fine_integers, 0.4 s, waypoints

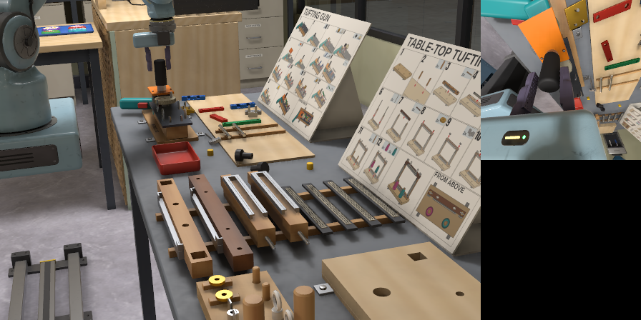R 429 305 898, 2 1 -100, 99 -14 2, 36. Base. Camera 177 -1373 1218, 24 91 -33, 96 -27 -4
42879,30511,89813,23652,20635,329,3641,0,0,0

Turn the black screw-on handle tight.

42373,31989,89889,11395,29275,304,3640,-4,9,1
